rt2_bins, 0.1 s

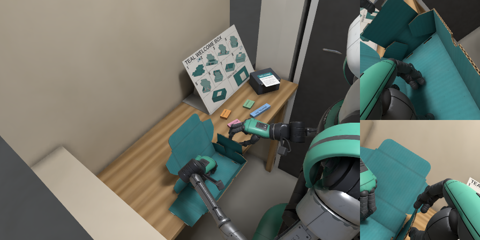R 369 -19 126, 58 19 -79, 80 4 60, 31, tips 14 25 124, 23 71 125, 7 71 125, -10 40 60, -21 40 54. L 426 123 18, 13 -2 -99, -1 100 -2, 51, tips 15 -14 124, 24 -80 126, 6 -80 126, -10 -40 66, -21 -39 60. Base. Camera 108 590 910, 47 -54 -70, -82 -55 -13

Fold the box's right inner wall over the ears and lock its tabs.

0 130 136 125 125 135 127 147 129 127 128 128 128 128 128 128 128 128 128 128 129 128 128 128 128 128 128 128 128 126 128 128 128 128 128 128 128 128 128 128 128 128 128 128 128 128 128 128
